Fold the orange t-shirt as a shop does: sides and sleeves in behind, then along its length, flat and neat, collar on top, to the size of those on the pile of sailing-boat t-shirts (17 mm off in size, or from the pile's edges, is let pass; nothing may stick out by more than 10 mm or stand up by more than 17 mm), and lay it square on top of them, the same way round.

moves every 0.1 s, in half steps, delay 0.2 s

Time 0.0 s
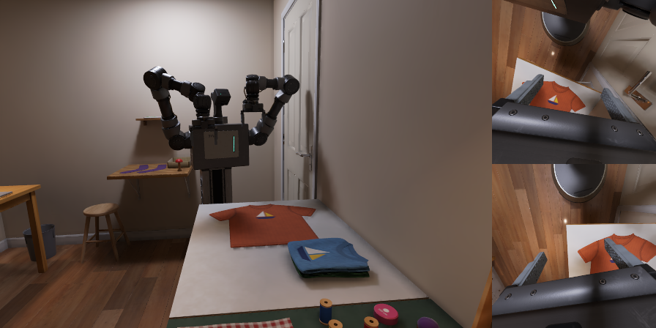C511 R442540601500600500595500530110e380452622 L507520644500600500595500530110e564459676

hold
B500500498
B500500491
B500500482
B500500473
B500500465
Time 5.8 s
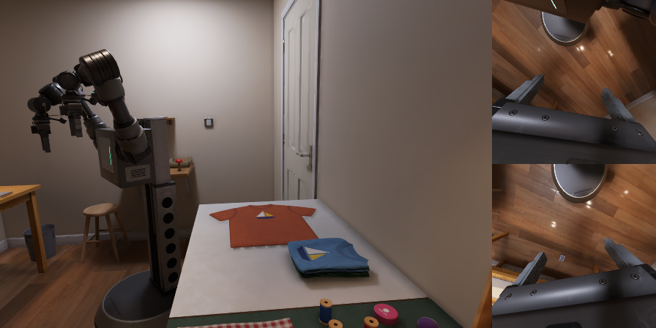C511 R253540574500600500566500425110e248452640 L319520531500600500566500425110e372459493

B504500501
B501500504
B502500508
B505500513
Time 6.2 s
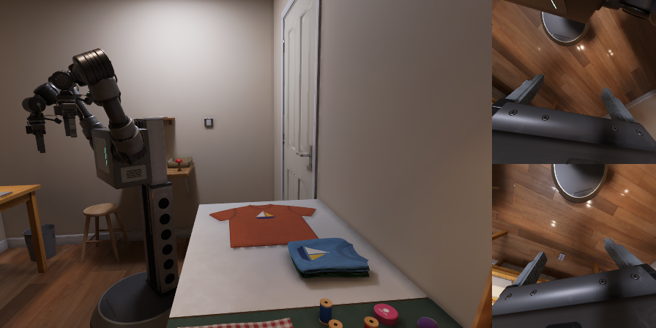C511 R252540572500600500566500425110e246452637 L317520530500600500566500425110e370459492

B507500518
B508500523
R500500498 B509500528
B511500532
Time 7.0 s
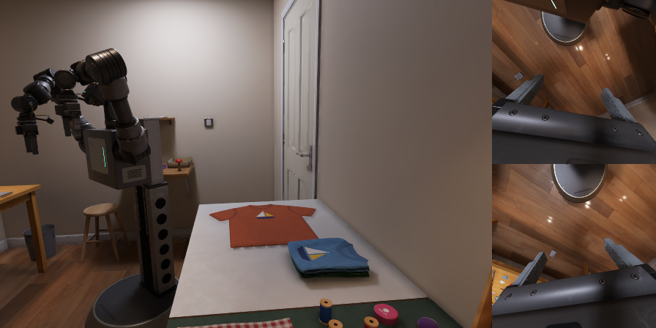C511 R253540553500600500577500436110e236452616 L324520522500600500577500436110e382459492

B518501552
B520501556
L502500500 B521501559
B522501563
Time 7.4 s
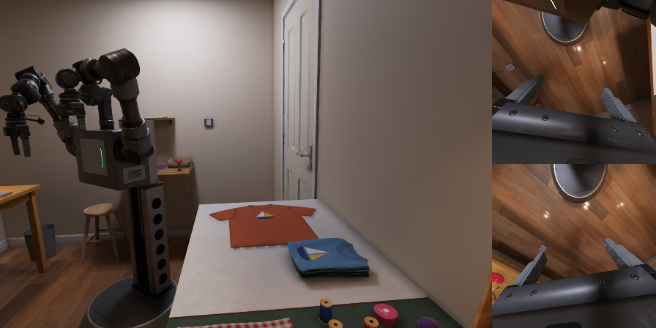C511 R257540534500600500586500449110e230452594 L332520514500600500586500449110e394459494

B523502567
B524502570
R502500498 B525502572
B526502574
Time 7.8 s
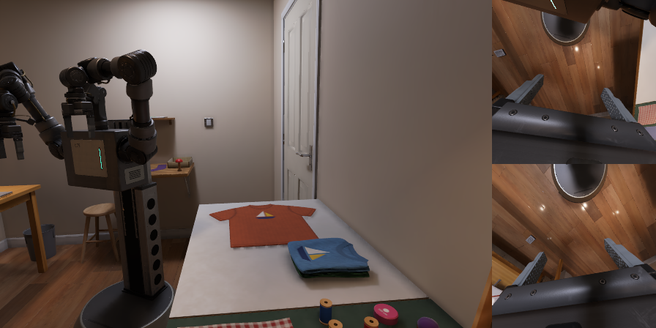C511 R266540511500600500594500467110e228452565 L343520507500600500594500467110e408459499

B527502577
B528502579
L502500500 B528503581
B529503583
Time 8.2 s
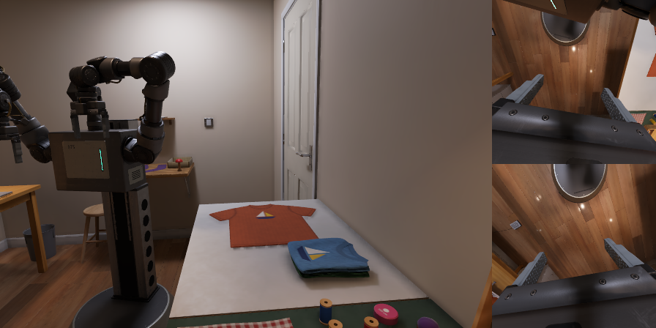C511 R281540487500600500599500489110e233452532 L358520501500600500599500489110e423459508

B530503583
B530503583
B530503586
B530503586
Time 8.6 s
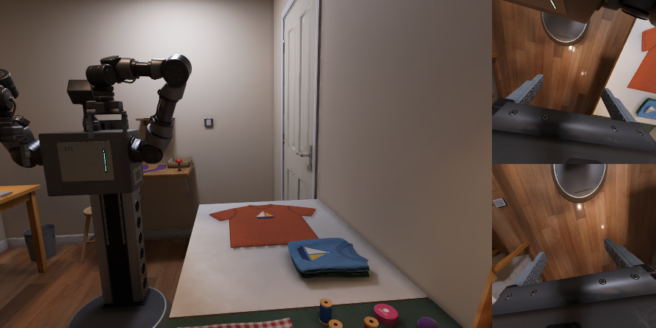C511 R305540466500600500599500515110e246452497 L375520499500600500599500515110e436459522

B531503586
B531503588
B530503586
B530503587
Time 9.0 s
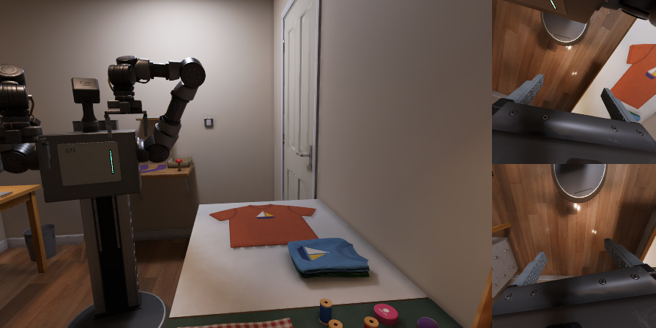C511 R334540451500600500592500540110e269452465 L393520501500600500592500540110e446459539

B530503586
B530503586
B529503584
B529503583
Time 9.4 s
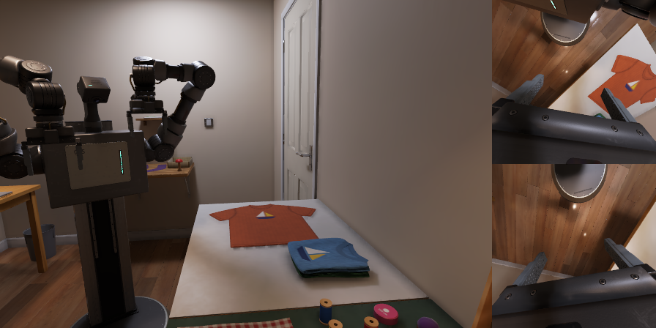C511 R365540444500600500578500562110e300452441 L410520508500600500578500562110e451459559

B529503582
B528503579
B527503576
B526503575
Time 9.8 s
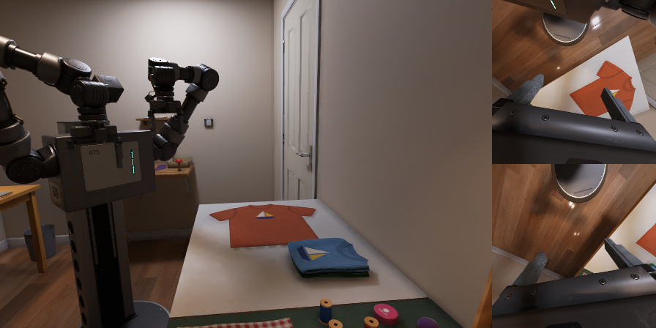C511 R396540446500600500560500580110e333452426 L424520518500600500560500580110e451459578

B525503571
B525503568
B524503564
B522502561
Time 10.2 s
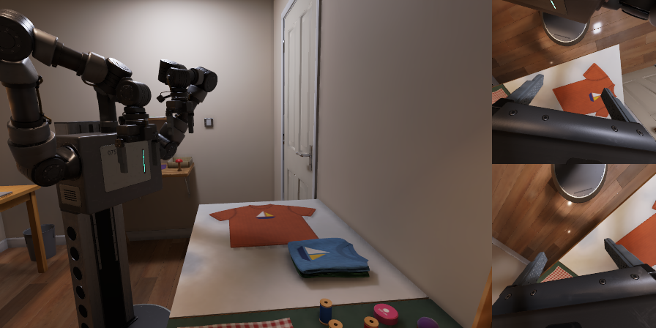C511 R423540454500600500541500591110e367452420 L434520531500600500540500591110e446459595

B521502556
B520502554
B519502552
B517502547
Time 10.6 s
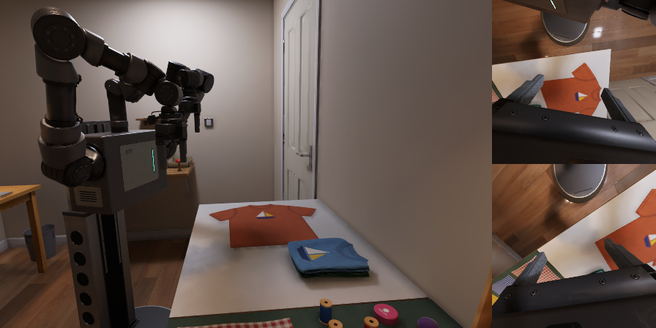C511 R444540465500600500523500597110e395452421 L440520542500600500523500597110e440459608

B516502543
B514502540
L498500498 B513502536
B512502532
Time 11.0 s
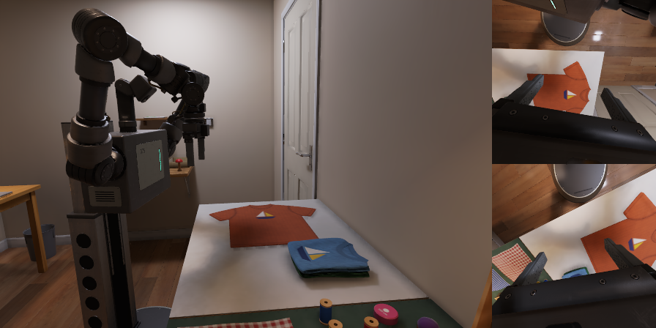C511 R458540476500600500508500600110e415452426 L443520552500600500508500600110e434459616

B511502528
R500500498 B508501524
R498500498 B507501520
B505501517
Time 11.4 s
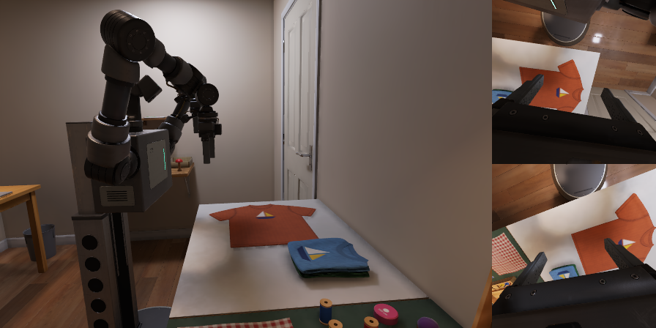C511 R467540483500600500499500600110e428452430 L444520558500600500499500600110e430459621

B504501513
B502501509
hold
hold
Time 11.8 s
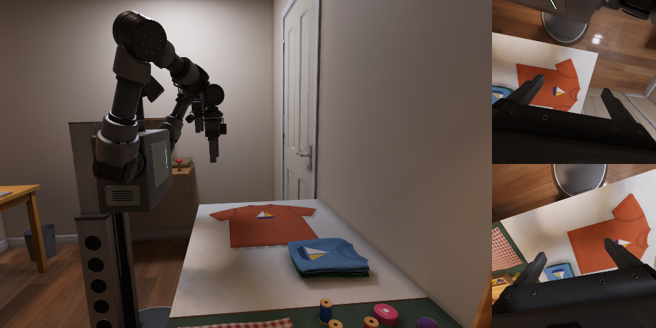C511 R469540487500600500496500600110e433452431 L445520560500600500496500600110e428459623

hold
R506504499500504500500 L506504501500496500500 B500500500
R514508500500508500496e523510497 L516512504500492500496e498500502
R522514501500512500500e537518495 L527520507500488500500e494498501
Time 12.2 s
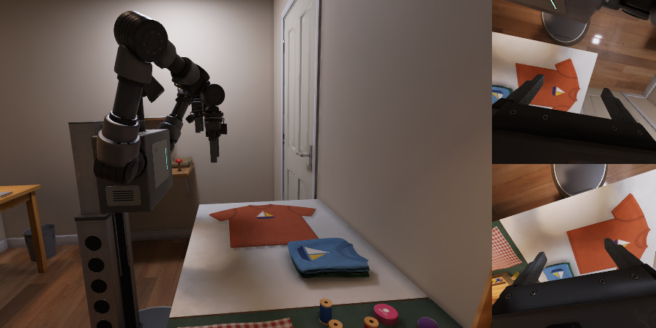C511 R470540487500600500496500600110e434452432 L445520560500600500495500600110e428459623

R528516500500516500492e545524494 L535524508500484500492e496500501
R534520498500520500500e551528496 L543528509500478500500e514506502
R539524497500524500494e553530499 L549534510500474500494e528514502
R547528498500528500500e548528504 L557540513500472500500e532516500
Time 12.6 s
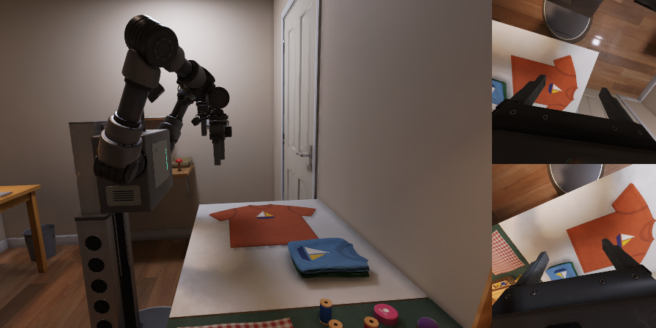C511 R475543486500600500508500600102e443457431 L452525562500600500483500599102e428459623

R553532499500530500495 L564546516500468500495e525510497
R555534499500530500500 L566546516500466498500e529512496
R555534497500532500495 L566548516500466498495e539520497
R555532497500532498500 L566548516500466498500e545526498
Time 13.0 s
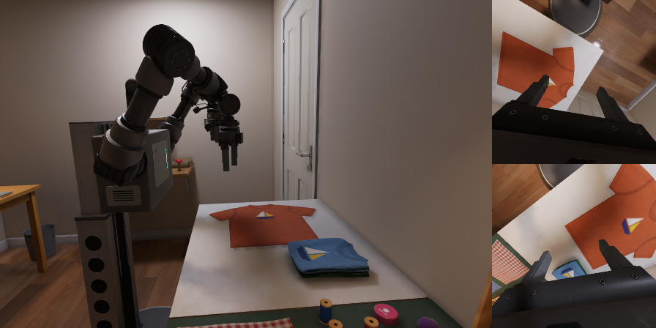C511 R486550486499600500528500596091e452462432 L464534565499600500462500592091e435462623

R555532499500532498494 L567548514500466500494e537520493
R555532499500532498500 L567546514500466500500e537520491
R553534497500532500495 L566546516500468498495e539526493
R555534497500532500500 L566548516500466498500e543530493
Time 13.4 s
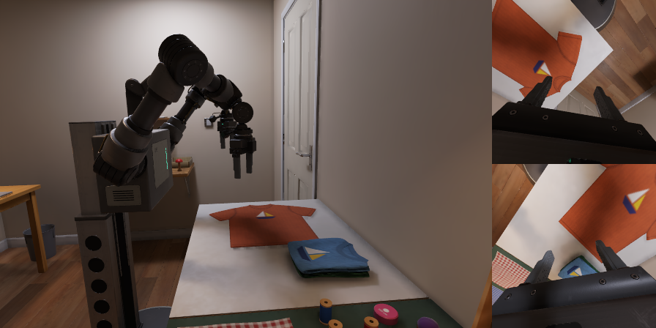C511 R497557486500600500550500587080e460467435 L478544568499600500440499580080e443467621

R555534499500532500495 L567548514500466498495
R555532499500532498500 L567546514500466498500
R555532499500532498494 L567548514500466498494
R555532497500532500500 L566548516500468500500
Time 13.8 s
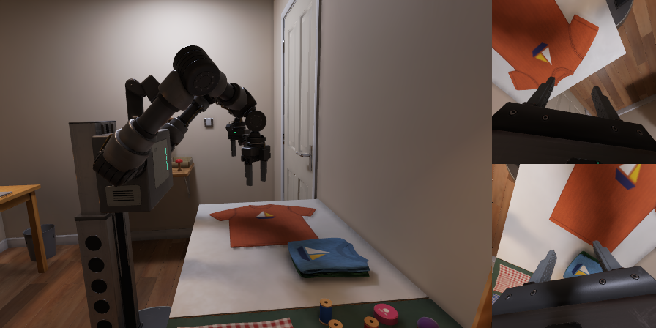C511 R508564485500600500568500573070e467474439 L492554571500600500423500563070e453473619

R555532497500532500495 L566546516500468500495
R555534499498532500500 L568548517500466498500
R553534499498532498495e534544518 L567548514500466498495
R553532499500532498500e537552513 L566548516500466498500
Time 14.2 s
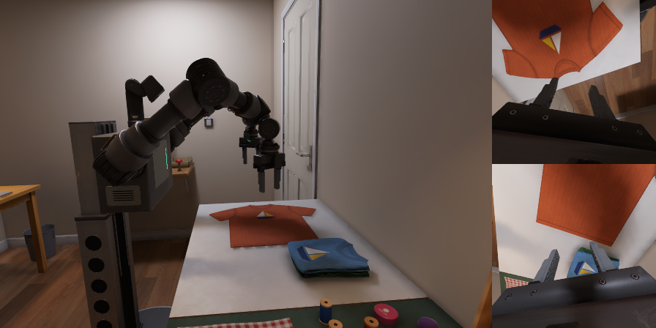C511 R520571485499600500583501555059e474481443 L506564574500600500410500543059e462481616

R555532497500532498494e534554514 L565546514500466500494
R555532497500532500500 L565546514500466500500
R553532499500532500496 L565546514500468498496
R548530500500528500500 L561542516500470498500
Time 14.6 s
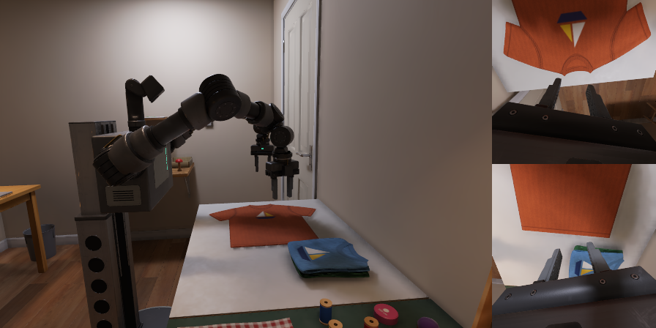C511 R531577484500600500594500534048e481492447 L520574577499600500402499519048e470490612

R542526499500524498500 L553536513500474498500
R536522499500522498500 L545532510500476498500
R531518498500518498496 L537526507500480498496
R522514499500514500500 L528520505500486500500
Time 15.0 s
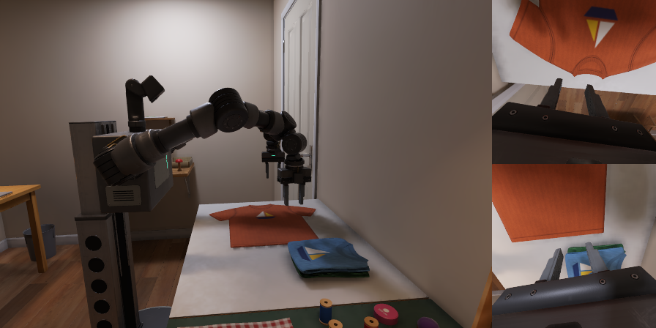C511 R540583484500600500599500516044e485500454 L531582580500600500400500500044e476498606

R516508498500510500500 L519514506500490500500
R508504499 L512506503
hold
hold
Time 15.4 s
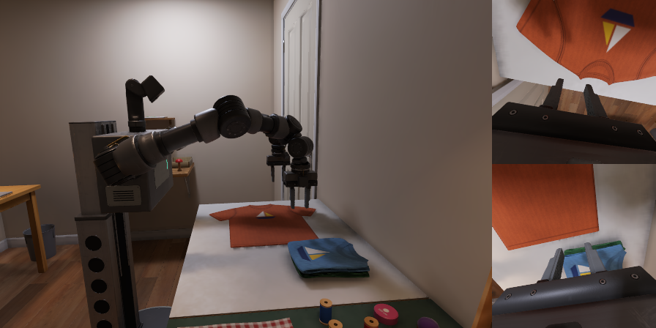C511 R544585483500600500600500508040e487503457 L536585581500600500400500492040e478502603

hold
hold
R500512500 L500512500
R500524500 L500524500
R500540500 L500540498
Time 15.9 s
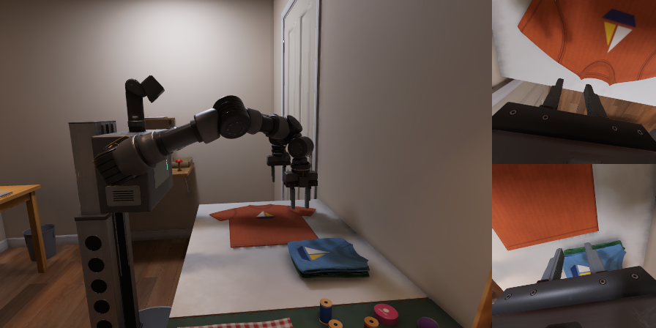C511 R544585483500600500600500509040e487504457 L536585581500600500400500492040e479502603

R502550500e513540492 L500550498
R502556498 L500558498
R501558496498502500500 L500558500
R500558498 L500556500
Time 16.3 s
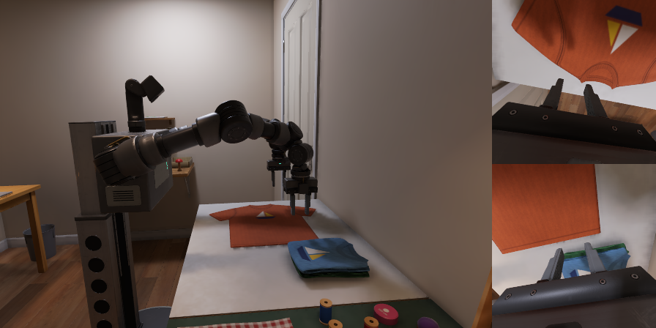C511 R544594483500600500600500509040e489511456 L536594581500600500400500492040e480508604

R500556498 L500556500e509542509
R500556498 L500556500e509546509
R500554498 L500556498
R500544500e507540493 L500544498
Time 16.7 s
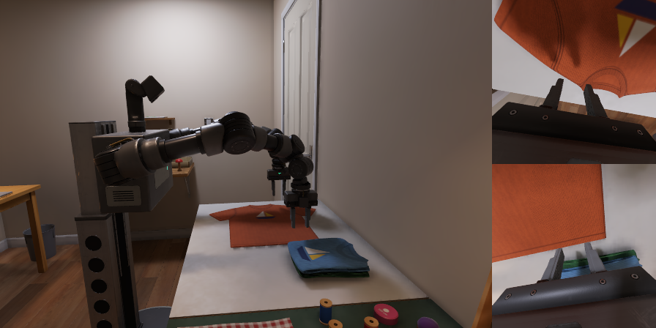C511 R545606483500600499600500508040e491518455 L536606581500600500400500492040e483517605

R500530500 L500530498
R500518498 L500516500
hold
hold
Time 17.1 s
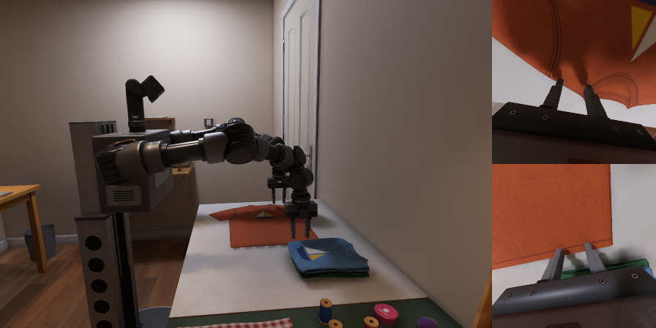C511 R545614483500600499600500508040e492524455 L536615581500600500400500492040e484522605

hold
hold
hold
hold
R498502500 L500502500
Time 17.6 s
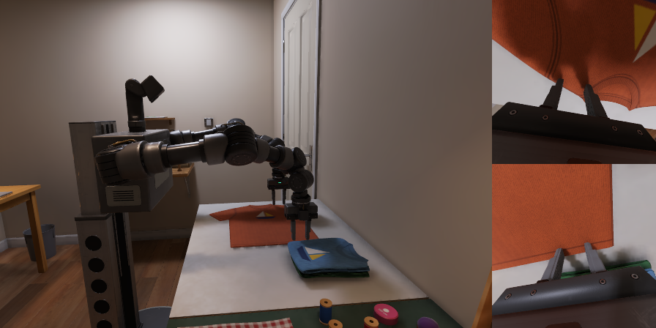C511 R545615483500600499600500508040e492524455 L536615581500600500400500492040e484522605

R498504500 L500504500
R500506500 L500506500
R500506500 L500506500
R500506500 L498506500
R500506500 L498506500
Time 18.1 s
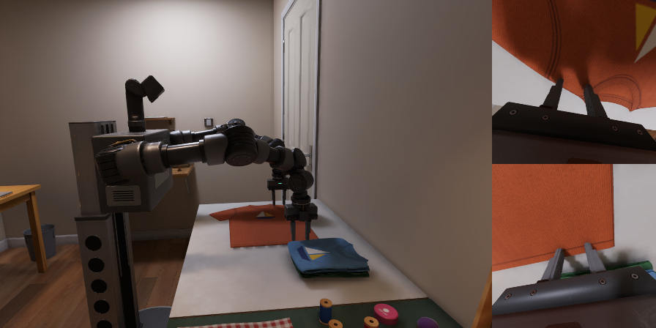C511 R545616483500600499600500508040e492525455 L537616581500600500400500492040e484523605

R500506500 L500506500
R500506500 L500506500
R500506500 L500506500
R500506500 L500506500
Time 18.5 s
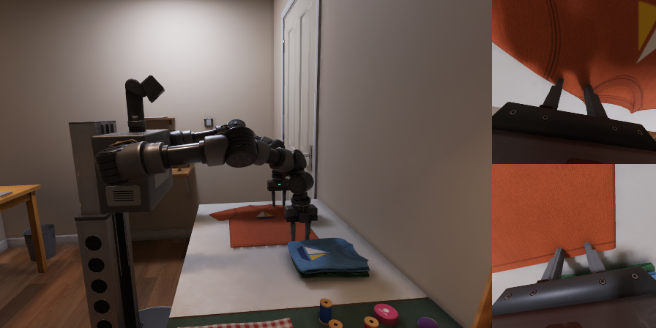C511 R545617483500600499600500508040e492526455 L536617581500600500400500492040e484524605

L500506500
R500506500
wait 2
R500506500500500500490 L500506500500500500490
R500506500500500500490 L500506500500500500490
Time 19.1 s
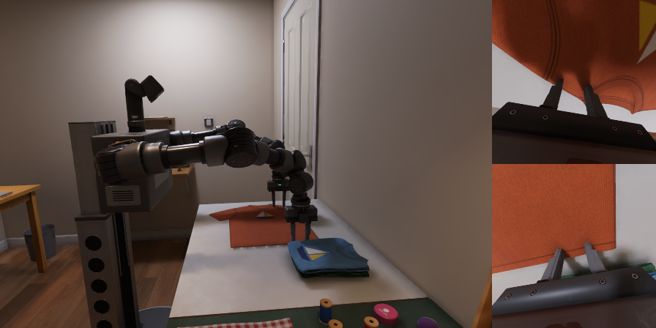C511 R545617483500600499600500508040e492526456 L536617581500600500400500492040e484524605

R500506500500500500490 L500506500500500500494
L500506500500500500504
R500506500500500500504
L500508500
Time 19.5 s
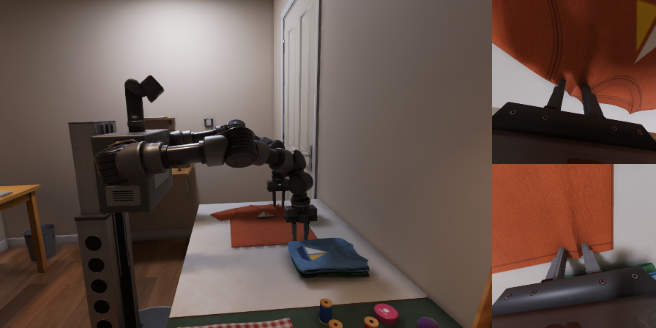C511 R545617483500600499600500508030e492526455 L536617581500600500400500492034e484524605

R500508500500500500497 L500508500500500500490
L500506500500500500490
L500508500500500500490
hold
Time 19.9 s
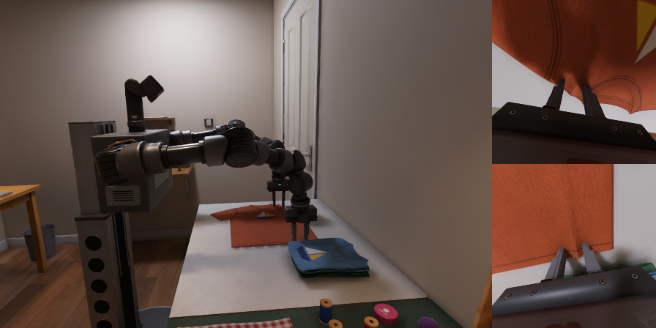C511 R544617483501600499600499508027e492526455 L536617581501600500400501492033e484524605

R502506498 L502508500500500500504
hold
R502508500500500500492 L500506500500500500497
L500508500
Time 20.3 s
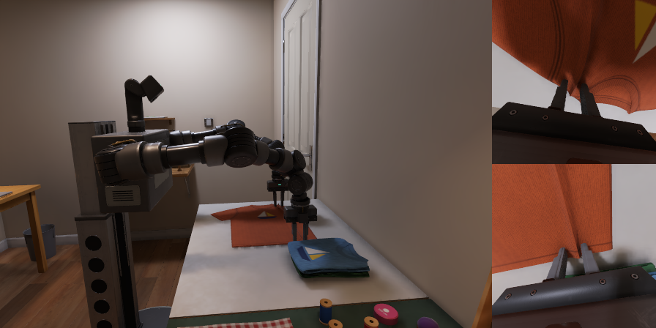C511 R544617483501600499600500508027e492526455 L536617581501600500400501492028e484524605

hold
hold
R500508500500500500495 L502506500500500500490
L502508500500500500490
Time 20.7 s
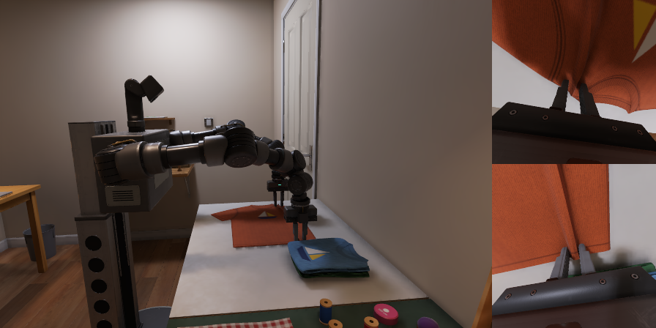C511 R545617483501600499600499508020e492526455 L536617581501600500400501492022e484524605

L502508500500500500504
hold
R502508500500500502494 L500508500500500500492
L500508500500500500492
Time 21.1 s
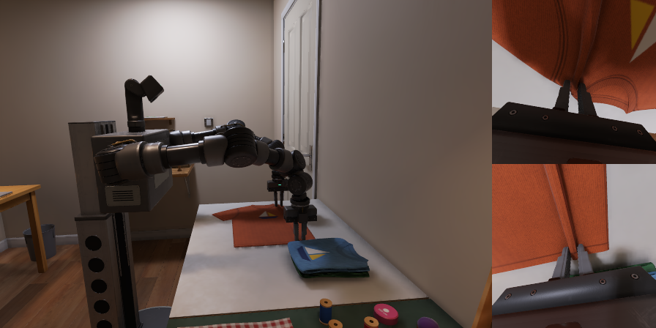C511 R544617483501600499600499507015e492526455 L536617581501600500400501492016e484524605

L500508500500500502492
hold
L502506500502500500503
hold
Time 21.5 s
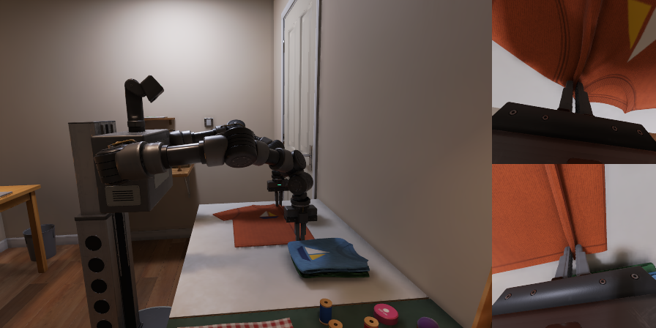C511 R545617483500600499600500507008e492526456 L536617581500600500400500492007e484524605

R500508498500498500497 L500508500500500500497
L500508500500500500496
hold
R500506500 L502508502500500500503
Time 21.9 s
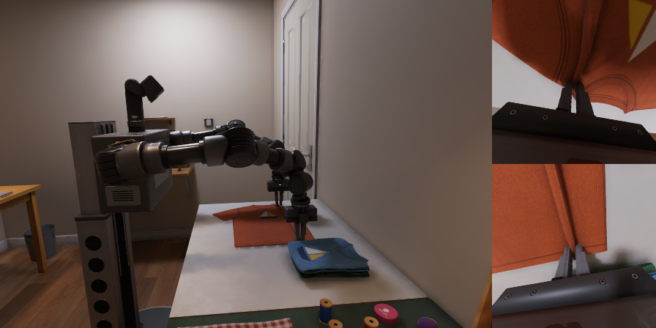C511 R545617483501600499600499508004e492526455 L536617581501600500400501492004e484524605

R500508500 L500508502500500502495
hold
hold
hold
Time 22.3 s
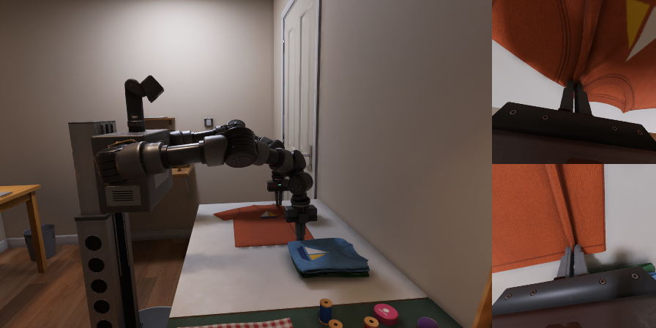C511 R545617483501600499600499508004e492526455 L536617581500600500400500492004e484524605

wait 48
R500502500 L502502500
R500490500e500488498 L502490500e500486502
R500472500e500470498 L500474500e500470502
R500454500e500454498 L500454500e499454504
R498444500e500448498 L498444500e498448504
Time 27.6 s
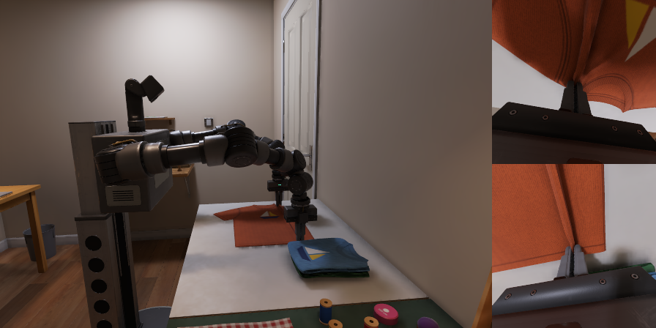C511 R545616483500600499600500508004e492523455 L537616581500600500400500492004e484521605

R500446500e500448500 L500446500e500448502
R500452500e500452500 L500452500e500452502
R500456500e500454500 L500454500e500452502
R500460500e500458498 L500460502e500456502
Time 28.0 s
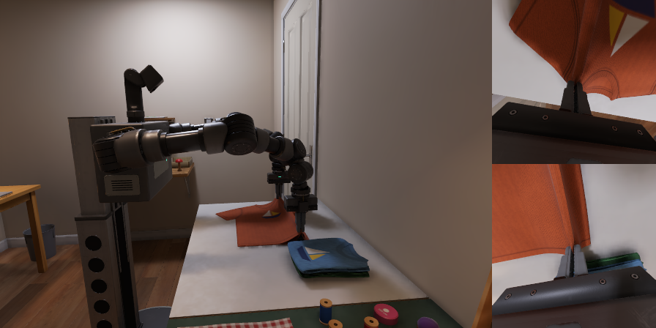C511 R545605483500600499600500508004e492513455 L536605581500600500400500492004e484510605

R500474500e500472500 L498476500e502472500
Re500488500 L500492500e500488500
hold
L502500500
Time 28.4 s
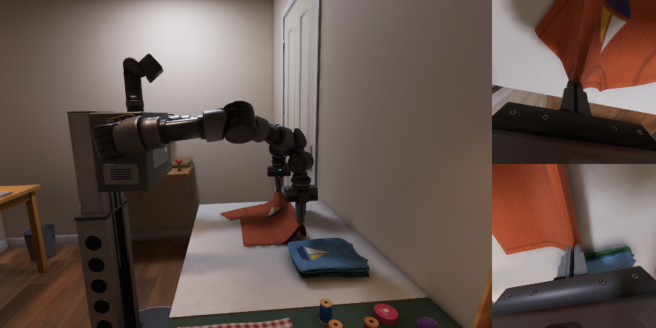C511 R544598483501600499600500508004e492507455 L536598581500600500400500492004e484504605

hold
hold
hold
hold
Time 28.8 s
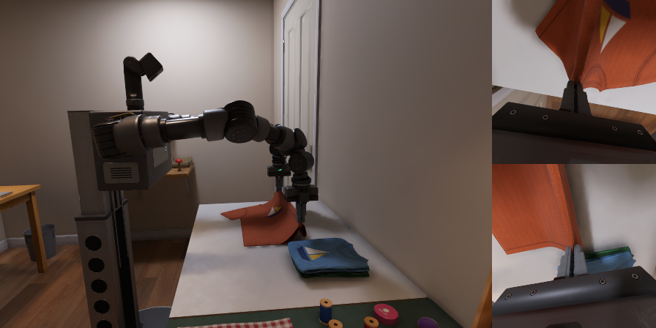C511 R545598483500600499600500508004e492507455 L536598581500600500400500492004e484504604

hold
hold
hold
hold
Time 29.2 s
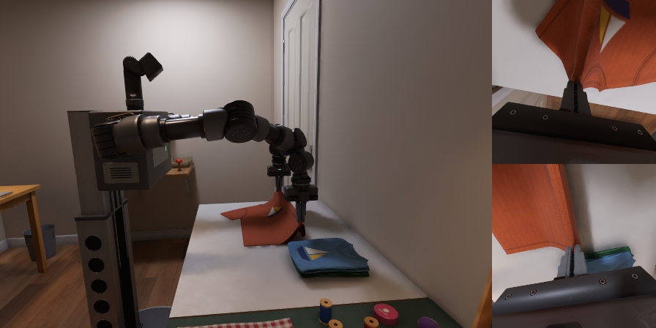C511 R545598483500600499600500508004e492507455 L536598581500600500400500492004e484504604

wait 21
R500494498 L502494500500500498500
R504488499500500498500 L504488501
R506480501 L506480501501498496500
R508474501501500496500 L508474501
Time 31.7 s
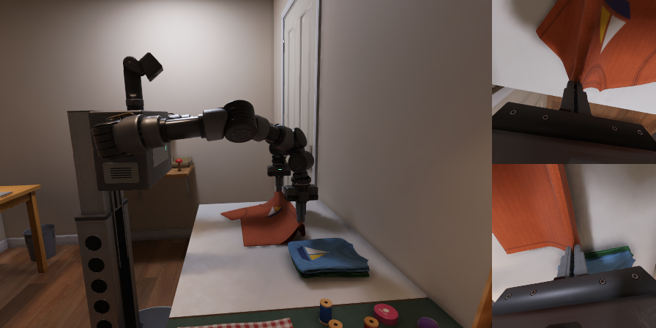C511 R545597483501600499600499508004e492506455 L537597581501600500400501492004e484503605

R512468502501500496500 L512468502501500496500
R514462500501500494500 L514462502501500494500
R516458500501500494500 L516456502501500494500
R518452500501500494500 L518452504501500494500
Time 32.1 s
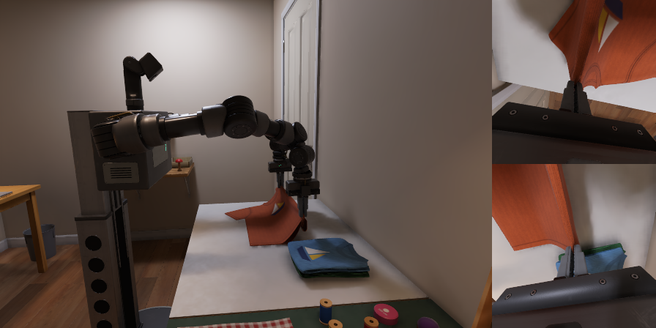C511 R547591483504600500600496508004e492502455 L539591581504600500400504491004e483500605

R518450502501500494500 L518450502501500494500
R518448502501500494500 L518450502501500492500
R518448500501500494500 L518448502501500492500
R518450500501500494500 L518448502501500494500
